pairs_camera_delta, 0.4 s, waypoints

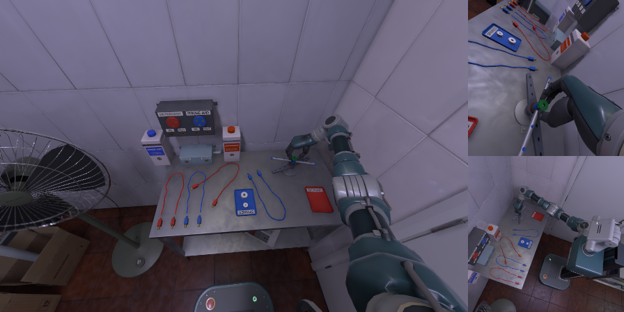R 300 6 776, -1 68 74, -98 -15 13, 20, tips 15 28 124, 24 64 126, 6 63 126, -10 43 56, -22 42 51. Base. Camera 679, 0 -67 -74

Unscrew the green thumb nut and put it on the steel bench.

position x=+1 y=+0 z=+1 rotation rx=-0.1 ry=+2.7 rz=+2.6 grip=+5 thumb thumb_x=+0 thumb_y=-3 thumb_z=+0 index index_x=+0 index_y=+2 index_z=+0 middle middle_x=+0 middle_y=+2 middle_z=+0 ring ring_x=+0 ring_y=+0 ring_z=+0 little little_x=+1 little_y=-1 little_z=+1 | base forward=+0 left=+0 turn_left=+0.0
